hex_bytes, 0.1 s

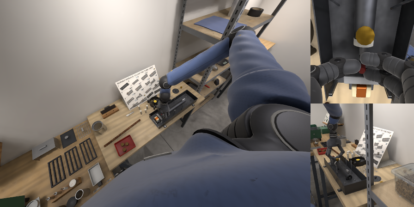R 61 825 455, -2 100 -2, 60 -1 -80, 1, tips 0 -14 159, 15 6 158, -15 13 161. Base. Head -24 55. Camera 1726, 0 82 57, 100 0 0

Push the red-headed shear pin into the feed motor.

800800800800800800FFF800800800800800800800800800800800800800800
